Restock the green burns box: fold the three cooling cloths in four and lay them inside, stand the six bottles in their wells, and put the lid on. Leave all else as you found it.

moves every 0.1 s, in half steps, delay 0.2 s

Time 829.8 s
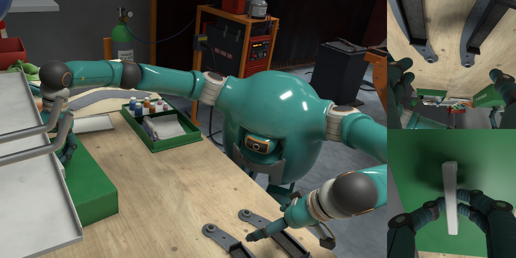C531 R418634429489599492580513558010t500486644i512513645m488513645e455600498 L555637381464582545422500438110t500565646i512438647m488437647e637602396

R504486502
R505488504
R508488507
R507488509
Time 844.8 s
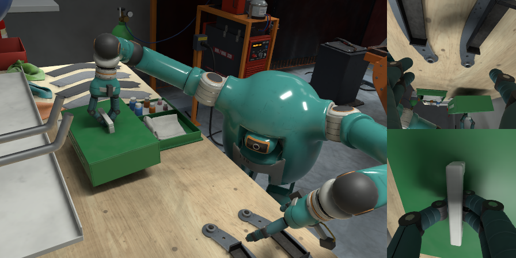C531 R441628471490599492584512552000t500498642i512503644m488503644e452597546 L555637381464582545422500438110t500565646i512438647m488437647e637602396

R507496512m500484491
R503496508
hold
hold
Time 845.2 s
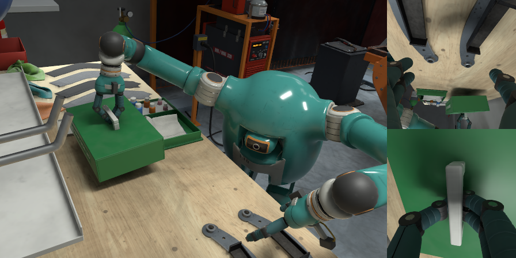C531 R443628476491599492584512552000t500498642i512503644m488503644e453597550 L555637381464582545422500438110t500565646i512438647m488437647e637602396

hold
hold
R500498500500502500500
hold
R502500499
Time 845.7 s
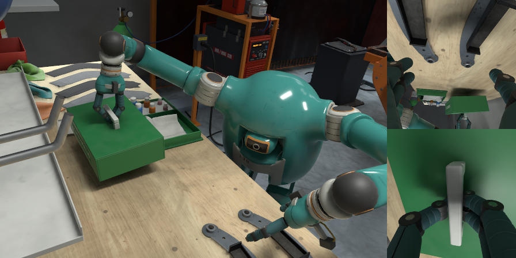C531 R444627476491599492584512552000t500498642i512503644m488503644e453597550 L555637381464582545422500438110t500565646i512438647m488437647e637602396

hold
hold
hold
Rt500516491
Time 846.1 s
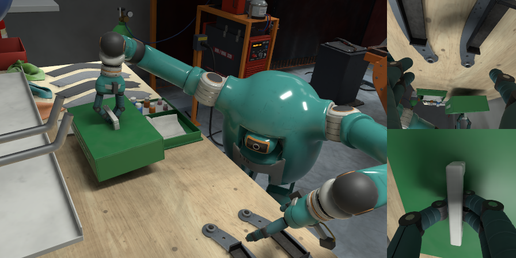C531 R444628476490599492585512551000t500498642i512503644m488503644e453597550 L555637381464582545422500438110t500565646i512438647m488437647e637602396

R501496494499498498500 B499500498
R503496488 B499499496
R505498484500498500500m500483491 B498499494
R504498479500496500500i500484492 B497499492
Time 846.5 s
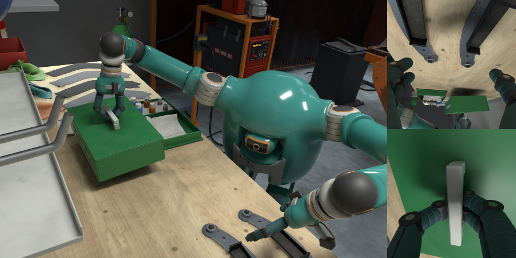C531 R444628476491599491585512552000t500498643i512503644m488503644e453597550 L554637381464582545421500438110t500564646i512438647m488437647e636602396

R505496474500496500500 B497499490
R507496469500496500500 B496498489
R507498464500494500500t500517490 B495498487
R509498460500494500500e493496462 B495498485
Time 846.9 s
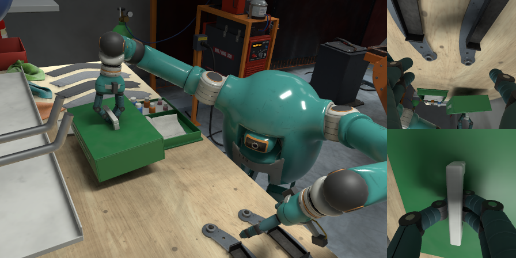C531 R444628476491599492585512552000t500498643i512503644m488503644e452598550 L551637384465582546420500440110t500565646i512438647m488437647e633602396

R511498456500494500500 B495498484
R512496450500492500500 B494498482
R512498447500492500500 B493498481
R513496445498492501500 B493497480
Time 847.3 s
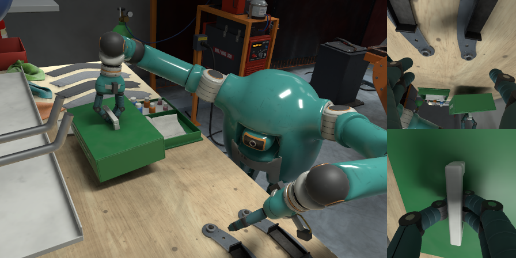C531 R444628476491599492585512552000t500498643i512502644m488502644e452597550 L546637388467582547417500444110t500565646i512438647m488437647e629602396

R513496442498492501500 B493497479
R512498440500492500500 B493497478
R513498439500490500500 B492497477
R515498435500490500500i500484491 B492497477
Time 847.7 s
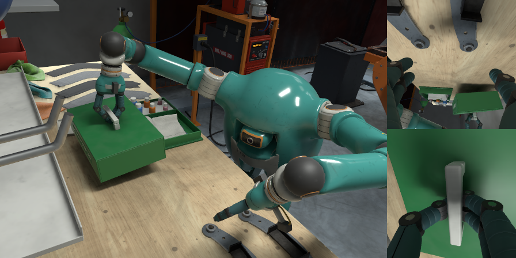C531 R444628475490599492585513552000t500498643i512502644m488502644e452598550 L538637394470582549414500449110t500564646i512438647m488437647e621602397

R517496437499490498500 B492497476
R515498435498490501500 B492496476
R513498435498492501500 B492496476
R514498436500492500500 B492497477
